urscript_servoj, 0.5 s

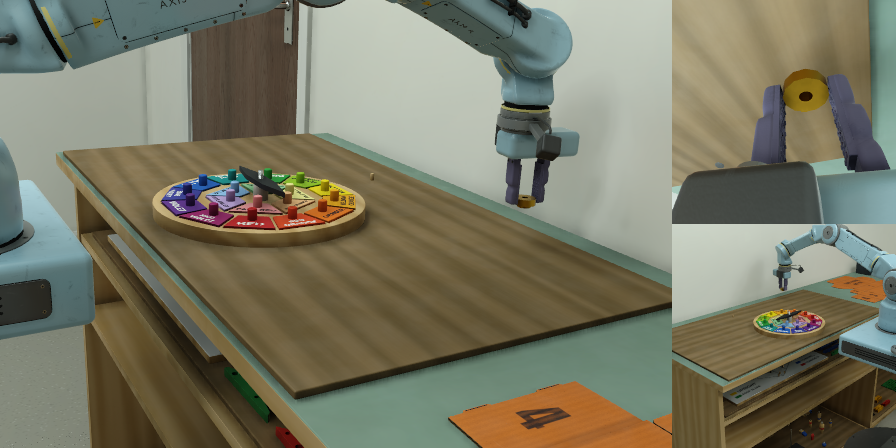R joints 16 66 17 51 -39 76 -103, 744 -114 838, 0 -1 -100, 98 -17 0, 29. Torso joints 495. Base. Camera 3 -894 1126, 48 82 -31, 87 -50 4
servoj([0.2735, 1.1599, 0.2927, 0.8846, -0.6788, 1.3331, -1.7930])
rq_move(154)
set_torso([0.495])
set_base([0.000, 0.000, 0.0000])

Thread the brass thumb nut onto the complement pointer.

servoj([0.3256, 0.9306, 0.4586, 1.3206, -0.7627, 1.1657, -2.0797])
rq_move(255)
